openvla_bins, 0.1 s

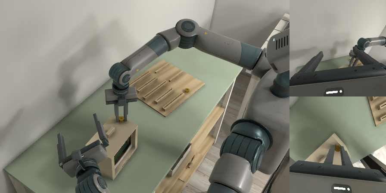R -104 97 1390, -4 72 69, 98 -10 16, 24. L -223 106 1050, -30 -59 75, 87 -49 -3, 128. Base. Camera 1223, 4 -72 -70

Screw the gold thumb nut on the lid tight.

128 128 128 127 141 140 0 128 128 128 128 128 128 255 128 128 128
